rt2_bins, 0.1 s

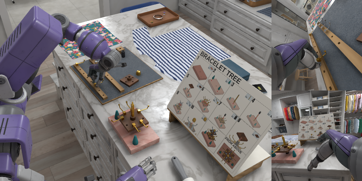R 474 -220 1041, 20 74 -64, 91 11 41, 96, tips 15 -12 123, 21 106 124, 4 106 125, -13 107 122. L 360 397 944, -29 -13 -95, 43 -90 0, 10, tips 15 -29 124, 15 -65 126, 6 -43 74, -10 -41 66. Base. Camera 388 -826 1904, 11 76 -64, 99 -15 0

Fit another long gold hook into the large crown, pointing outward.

0 128 128 128 128 128 128 0 128 128 128 128 128 128 128 128 128 128 128 128 128 128 128 128 128 128 232 128 127 128 128 130 129 128 128 128 128 128 128 128 128 128
